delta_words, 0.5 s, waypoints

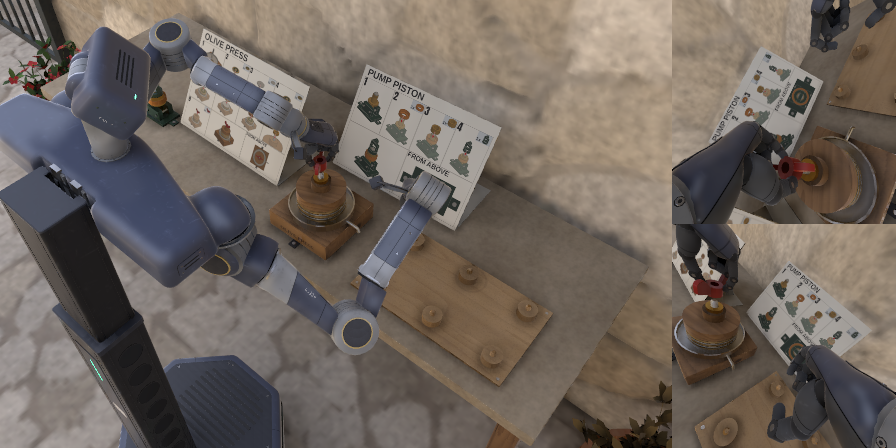R 155 1114 977, -17 98 3, 19 0 98, 28, tips 16 17 106, 16 77 108, 6 44 74, -10 40 66, -22 39 59. L -36 1098 1139, -6 98 16, -93 0 -36, 16, tips 15 -25 124, 15 -67 125, 6 -45 63, -10 -43 56, -22 -41 51. Base. Camera 1315, 0 76 65, 100 0 0

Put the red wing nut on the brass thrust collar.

R right 0 open 1t499500500i500499500m500500500r500500499l500500500 L right 2 down 13 near 2 close 15t501481495i503520494m500500500r500500500l500500500 B500500500
